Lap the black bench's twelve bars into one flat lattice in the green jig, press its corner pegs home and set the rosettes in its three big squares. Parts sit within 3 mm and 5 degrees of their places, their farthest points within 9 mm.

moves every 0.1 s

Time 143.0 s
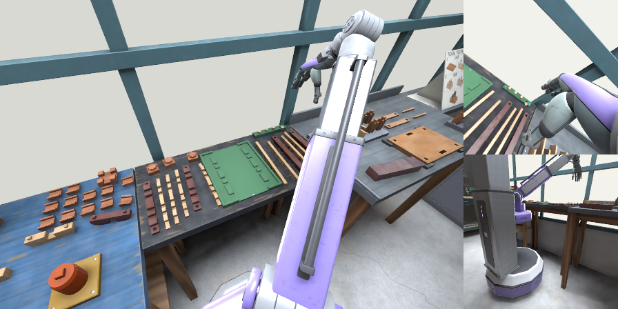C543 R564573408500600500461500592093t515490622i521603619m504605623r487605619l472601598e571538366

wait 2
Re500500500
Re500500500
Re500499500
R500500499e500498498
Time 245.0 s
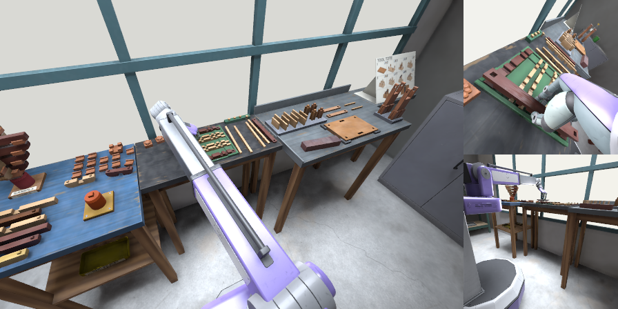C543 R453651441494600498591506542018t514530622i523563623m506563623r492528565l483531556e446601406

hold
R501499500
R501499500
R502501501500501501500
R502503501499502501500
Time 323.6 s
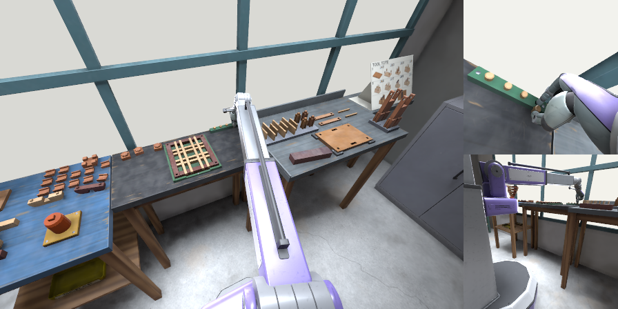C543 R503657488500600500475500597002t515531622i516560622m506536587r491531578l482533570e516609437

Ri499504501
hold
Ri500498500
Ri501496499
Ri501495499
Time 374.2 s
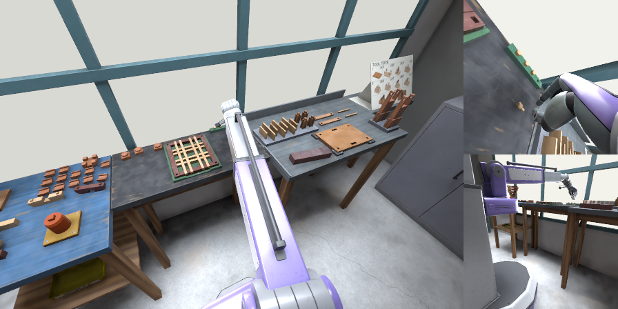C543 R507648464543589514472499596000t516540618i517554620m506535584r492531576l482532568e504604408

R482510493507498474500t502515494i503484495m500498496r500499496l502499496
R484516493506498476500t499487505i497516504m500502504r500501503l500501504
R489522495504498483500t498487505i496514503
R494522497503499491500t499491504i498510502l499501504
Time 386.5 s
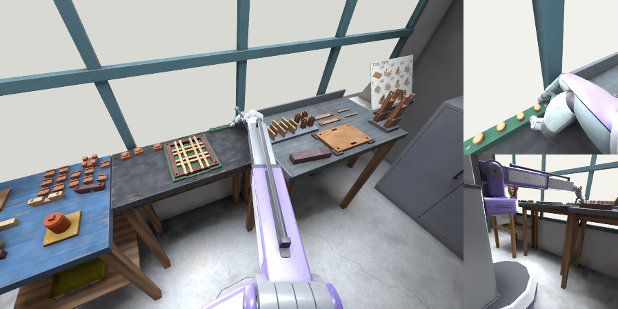C543 R503658491434571526536500593017t513520622i515569623m507535583r492530573l482531564e528624426

Rt501501500r499501505l500502507
hold
Rl500501502
Rm500500501l500501502
Ri500501500l500500502
Rl500500502
hold
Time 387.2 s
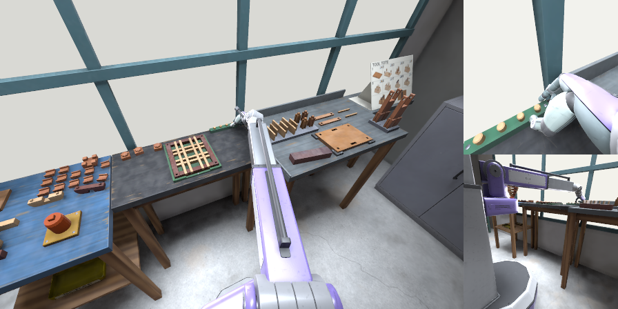C543 R503658491434571526536500593016t514522622i515572623m507536587r491531579l482532570e528624426

R500494500
R500485500
R499479499499500496500
R498478498496500489500
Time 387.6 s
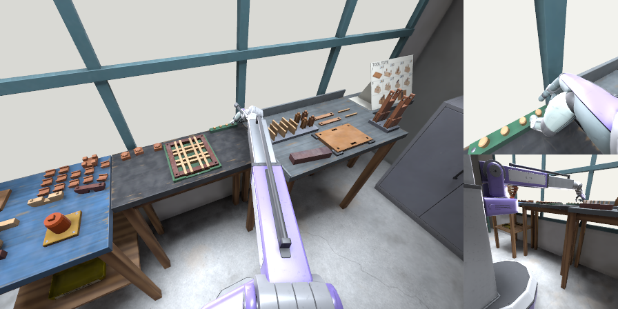C543 R502652491437574525536499593016t514522622i515572623m507536587r491531579l482532570e528620426

R496483498492500481500t501503500i500499500
R495489498490500476500t501505500i500498500
R494495499490500474500
R495497499490500474500t500504500i500497500
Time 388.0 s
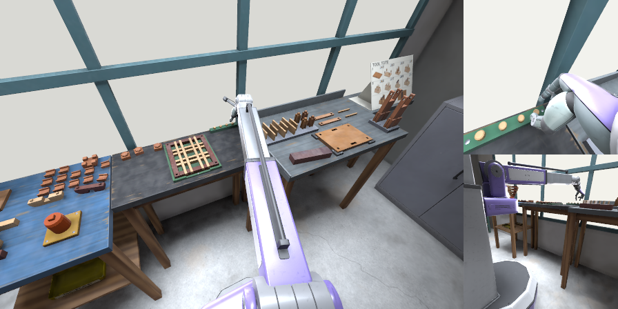C543 R501650490461591515536500593012t515526622i515570623m507536587r491531579l482532570e517608430

R495498499490500475500
R495499498491500476500i500497500
R495501498492500479500t500499500
R496503499494500485500t501508498i501492499m500500499r500500498l501500500
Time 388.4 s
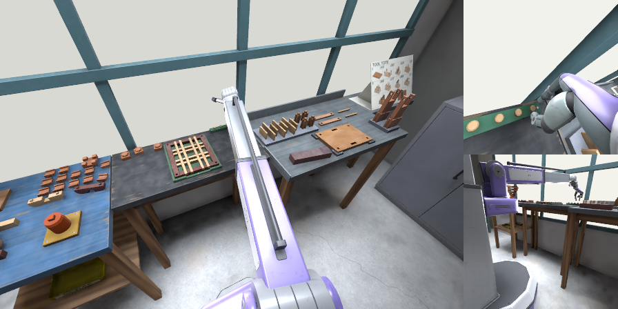C543 R501650489495600502536500593008t515528622i515567623m507536587r491531579l482532570e502603436

R498504499497500491500t500500501i499500500m499500500r500500499l500500501
Rt500502500i500497500
Rt501510496i502488497m500499497r501499497l501500498
Rt500502500i500498500m501500500r500500499l500501501
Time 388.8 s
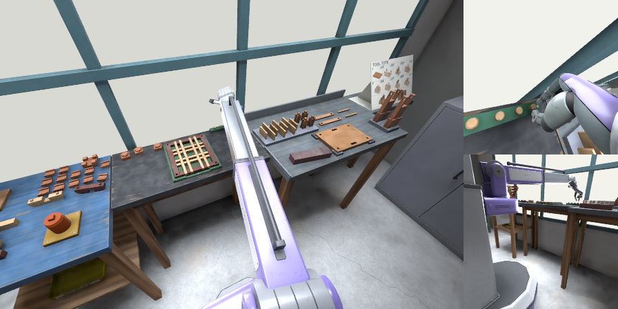C543 R500651489500600501536500593000t516536620i516558621m506536585r491531577l482532569e499603437

Rt499497501i499504500m500501501
Rm500501502r500501501
hold
hold
Rt500499500
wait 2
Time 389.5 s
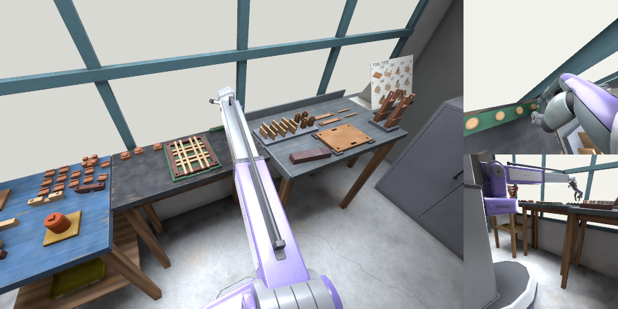C543 R500651489500600500536500593006t515530622i515565623m506536587r491532578l482533570e499604437

hold
R501502502
R502505504499500500500
R503509505
R503511503
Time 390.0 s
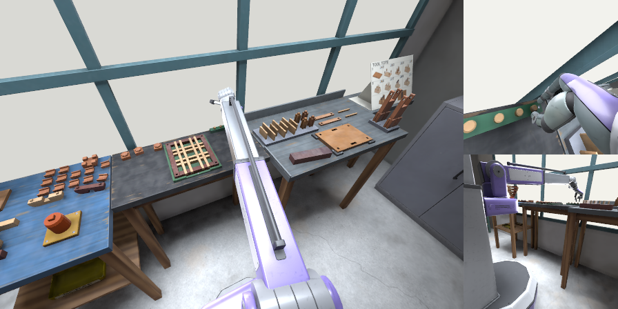C543 R501654491500600499536500593006t515530622i515565623m506536587r491532578l482533570e499605439

R502511501
R501508500
R500504500
hold
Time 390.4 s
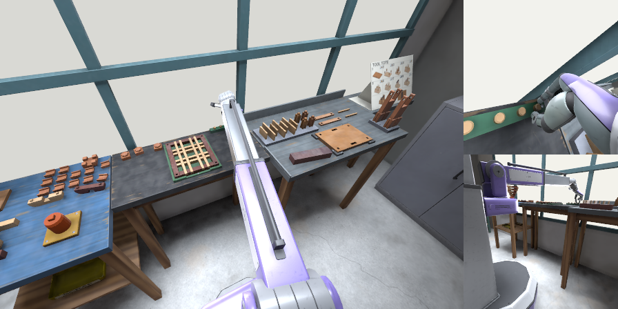C543 R501657491500600499536500593006t515529622i515565623m506536587r491532578l482533570e499609439

hold
Rt501503500i501496499
Rt501505500i501495499
Ri500498500
Rt500504500i499502500
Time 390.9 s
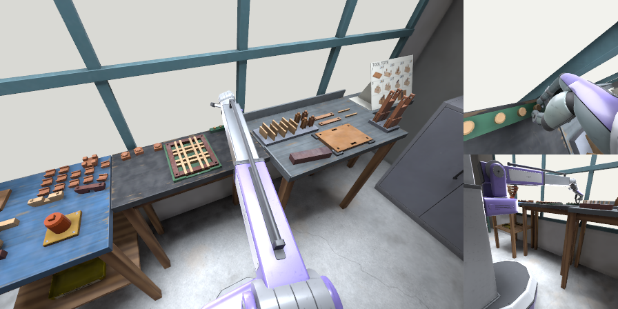C543 R501657491500600499536501593001t515533622i516562622m506536587r491532578l482533570e499609440

Rt500504500
Rt500504500i500499500
Rt500504500i501496499
Rt500505500i501495499
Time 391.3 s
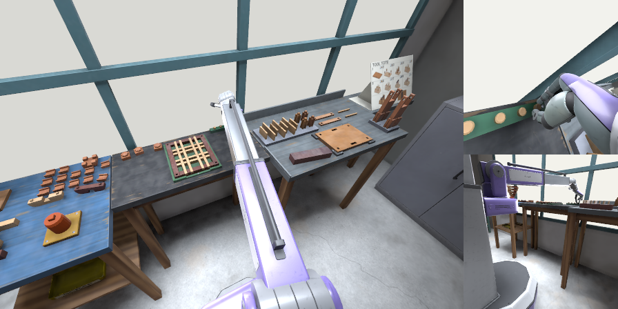C543 R501657491500600499536501593000t515535622i516563622m506536587r491532578l482533570e499609440

Rt500502499i500498500
Rt501507497i501495499m500499498r500499497l501499498
Rt501510496i501492498m500498496r500499496l502499496
Rm500498496r500499496
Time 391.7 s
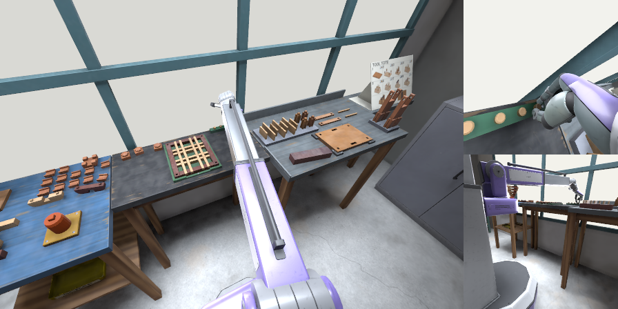C543 R501657491500600499536501593000t515536622i516562622m506536585r492531577l482532568e499609440

Rt501508497i501492498m500498496r500499496l502499496
Rm500498496r500499496l501499496
Rm500498496r500499496l501499496
Rm500499496r500499496l501499496
Rm500499496r500499496l501500496
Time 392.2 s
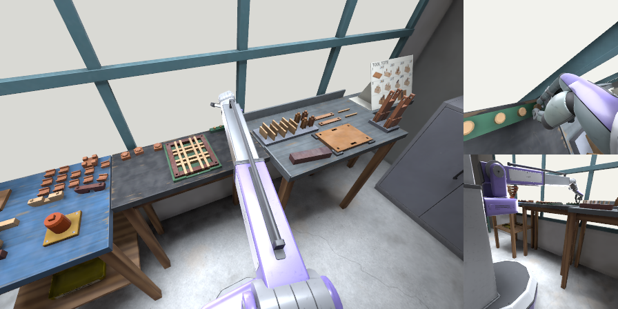C543 R501657491500600499536501593000t515536622i516562622m506533580r492530572l483530563e499609440

Rm500499496r500499496
R501496499m500499496r500499496l500500498
R501492499m501499496r500499496l500500498
R501487499
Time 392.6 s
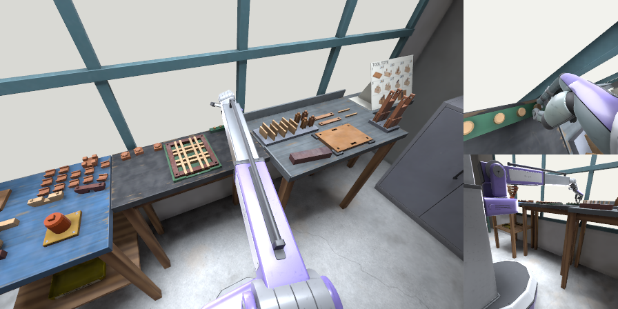C543 R501656491500600499536501593000t515536621i516562622m507532575r492528567l483530558e499608439

R500485499t501505498i501495499m500500497r500500497l500501500
R500484499t500503499i500497500m500501500r500501499l500501503
R498485496m500501503r500501501l500501504
R489485482498500501500m500501504r500501502l500500505
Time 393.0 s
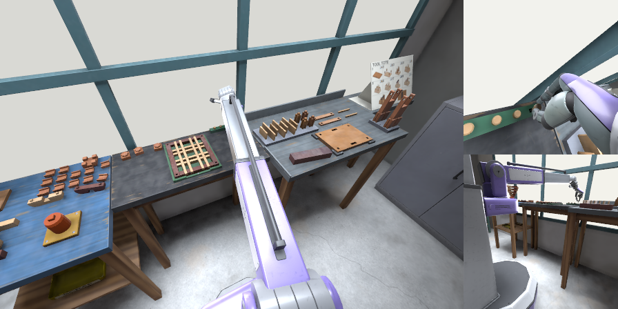C543 R501651491500600500536500593000t515536621i516563622m507532573r492529567l483531559e499603439

R479486465496500502500m500501504
R471490452495500502500
R468496448495500502500
R467499447495500502500t501505498i501495499
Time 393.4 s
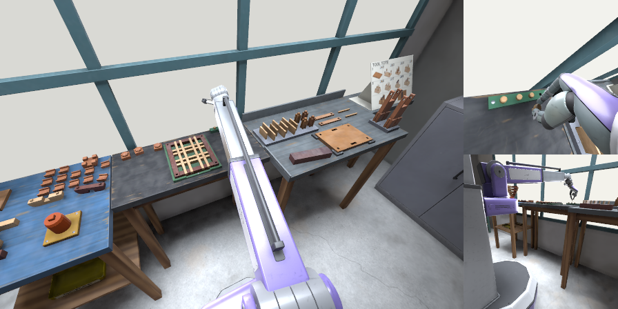C543 R490647474498600494536506593000t515536622i516562622m507533577r492529569l483531562e491598426

R467500446494500502500t501506498i501494499m500500499l501500500
R467499446494500502500t501507498i501493499m500500497r499500497l501500499
R468499447494500502500i501492498m500499496l501500498
R468499447494500502500t501508497m500499496r500500496l501500497
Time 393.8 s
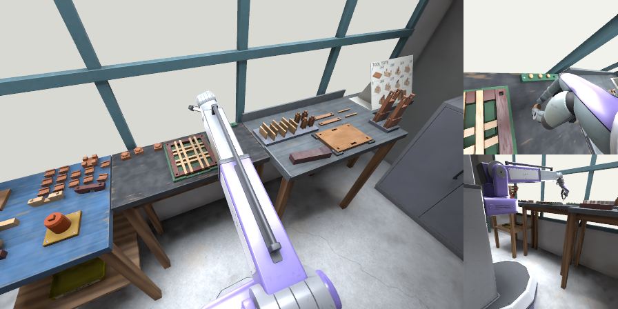C543 R479647455495599488536513592000t515536622i516562622m507533576r492529568l483531561e481597408

R467500446494500503500t501509497i501491498m500499496r500500496
R467500447494499503500m500500497r500500496l501500498
R467500446494499502500
R468499447494500502500
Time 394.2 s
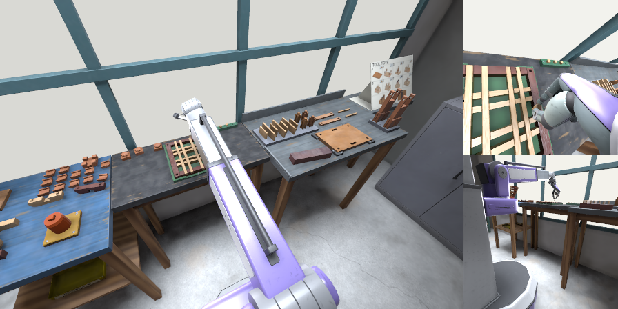C543 R465647433492598481535521591000t515536622i516561622m507532571r492529565l483531558e472597392

R468499447494500503500
R468500447493500503500
R468500447493500502500
R470501451494500502500
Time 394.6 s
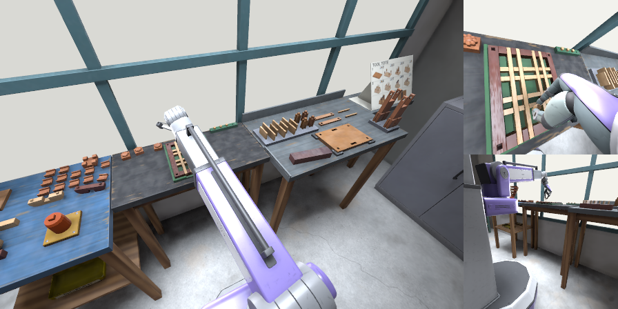C543 R450647409489595472535530589000t515536622i516561622m507533571r492529564l483531557e463596376

R473502455495500502500
R480505466496500502500
R487507478
R494505490498499501500
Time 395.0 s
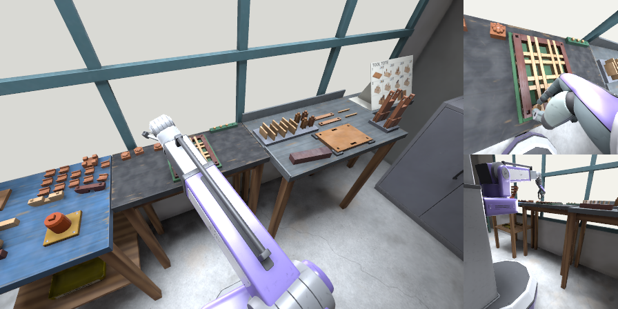C543 R441649395487594468534534588000t515536622i516561622m507533571r492529564l483531557e457597366

Rt501506498i501495499
Rt500504499i500497499m500500503r499500501l501500503
R501499500t500505499m500500505r499500503l501501505
Rm500501505r499500504
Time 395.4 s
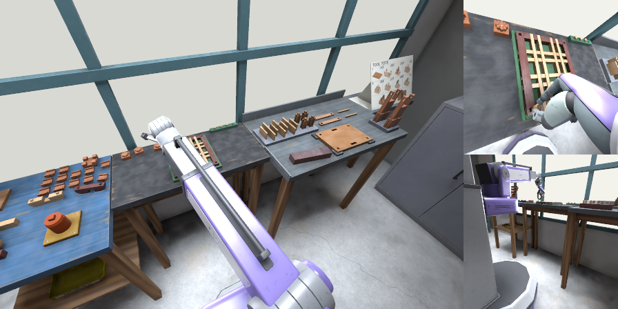C543 R441650394487593467533536587000t515535622i516561622m507532573r492529566l483531559e457598366

Rm499501504l501501504
hold
hold
hold
R502502500499501500500
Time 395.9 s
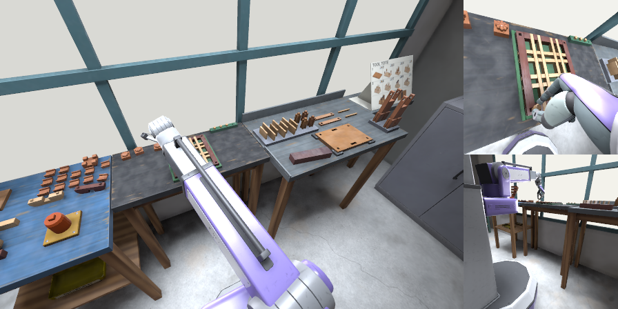C543 R441650394487593467533536587000t515536622i516562622m506533577r492529570l483531562e457598366

R502505500498501501500
R501506500m500500501r500501500l501500502
R501505499
R501504500
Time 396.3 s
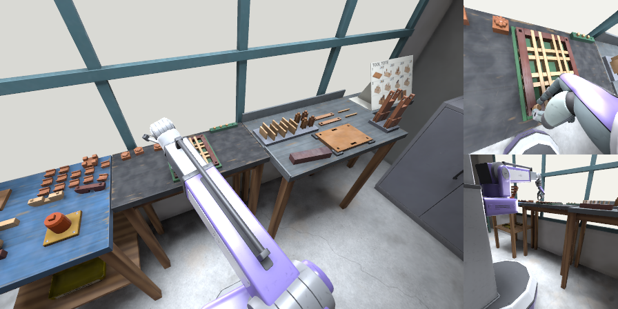C543 R441652394486593465534538586000t515536622i516562622m506533578r492530571l483531563e457599366

hold
R501500500503500499500
R501500497506500498500
R500500495509500496500
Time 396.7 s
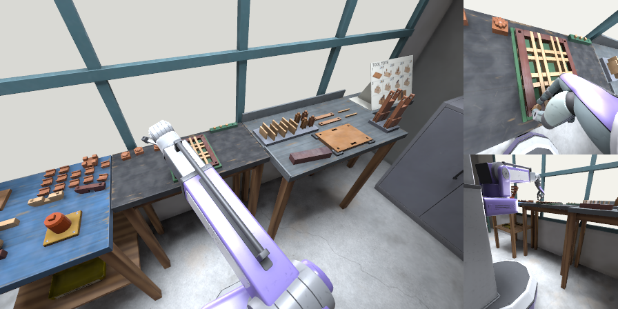C543 R441653394488595470534532588000t515536622i516562622m506533578r492530571l483531563e457600364

R499499495512500495500
R498499494515500494500t501506498i501496499
R498500493516500494500t501507497i501495499m500500499r500499497l501500500
R498500493515500494500t501508497i501493498m501500498r500499496l501500499
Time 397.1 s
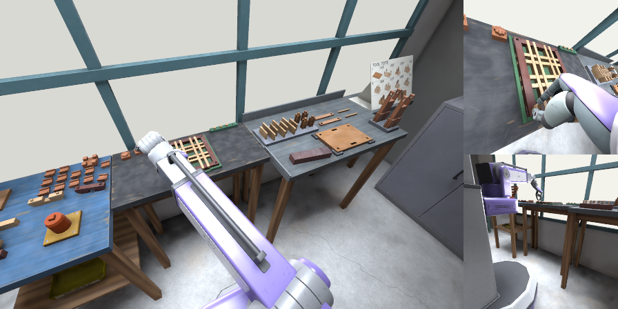C543 R440653393495599487536514592000t515537622i516562622m506533578r492530571l483531563e453603354

R499500494514500495500i501491498m501499496l501500498
R499500497509500497500t500508498i501490498m500499496r500499496l501500497
Rm500499496r500499496
R501500500m500500496r500500496l500500498
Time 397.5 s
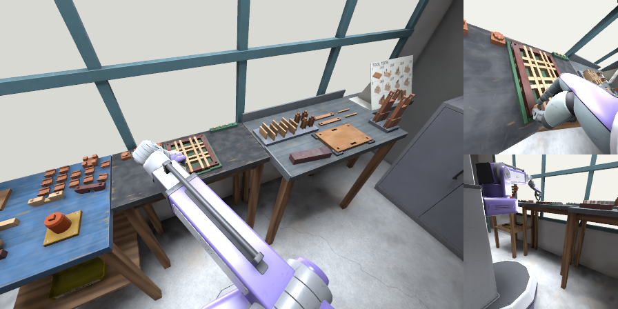C543 R440653392500600500537500593000t515536622i516561622m507532573r492528567l483531559e451606347

Rt501509497i501492498l500500498
hold
Rt501505498i501496499r500500499l501500500
Rt500499500i500499500m500500501r500500501l500500501
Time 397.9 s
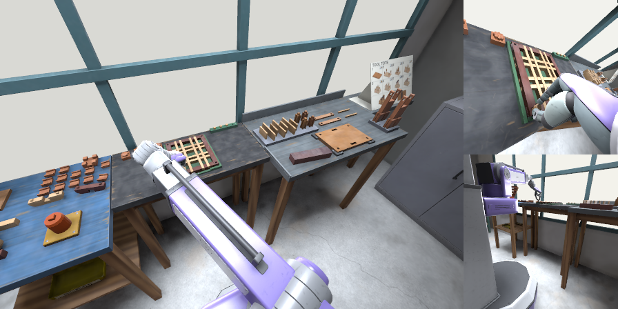C543 R440653392500600500536500593000t515536622i516562622m507533571r492529565l483531557e451606347

Ri500499500
Rt500499500i499500500
Rt500499500i500501500
Rt500498500
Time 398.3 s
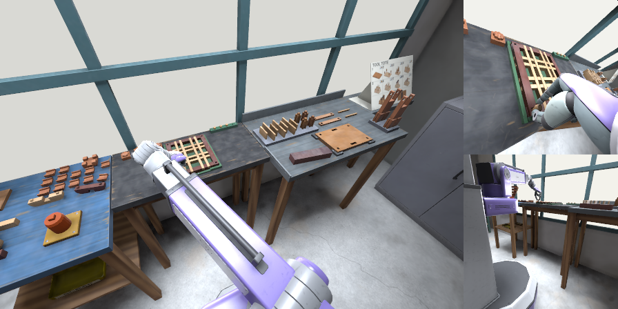C543 R440653392500600500536500593000t515534622i516563622m507533572r492529566l482531558e451606347

Rt500494500i499505501m500500501r500500501l501500501
Rt500492500i499507501m500501503r499501506l500500506
Rm500500508r499501507l500501506
Ri500503500m500501506l500500507
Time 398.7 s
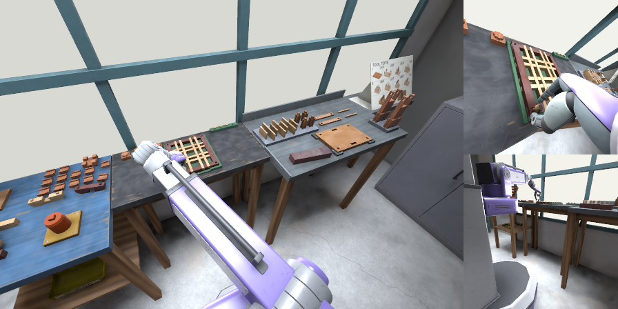C543 R440653391500600500536500593009t515527622i515568623m507533575r492529571l482531562e451606347

Rm499500508r500502505l500501507
Rm499501506r500501503l500501506
Rr500501503l500502504
Rm500501503r500500502l500501502
Rm500501502l500501502
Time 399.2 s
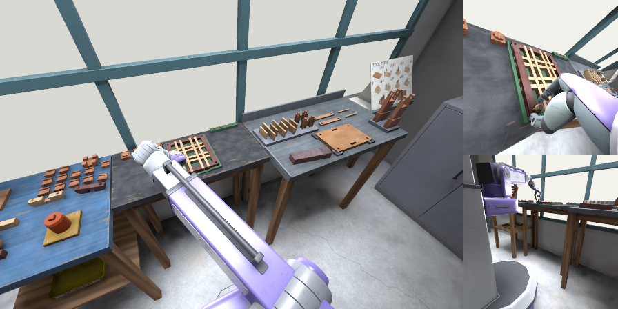C543 R440653391500600500536500593011t515526622i515569623m506534585r492531578l482532570e451606347

Rm500501502
Rm500502502
R501497500
R501488500
R502480503t500502500i500501500
